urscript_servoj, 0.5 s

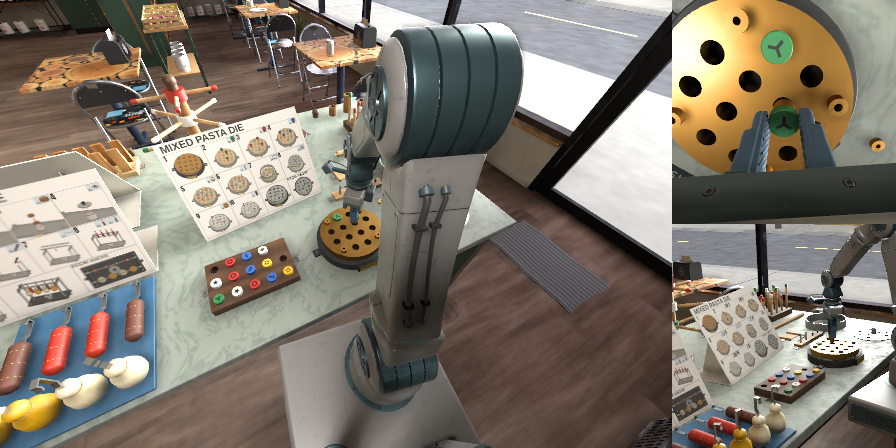R joints 5 11 -7 124 2 45 -66, 436 -71 91, -1 0 -100, 80 -60 -1, 25. Torso joints 441. Camera -3 127 628, 61 -19 -77, -30 -95 0
servoj([0.0819, 0.1971, -0.1186, 2.1668, 0.0370, 0.7873, -1.1562])
rq_move(198)
set_torso([0.441])

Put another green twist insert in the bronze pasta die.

servoj([0.0825, 0.2038, -0.1176, 2.1756, 0.0381, 0.7708, -1.1571])
rq_move(233)
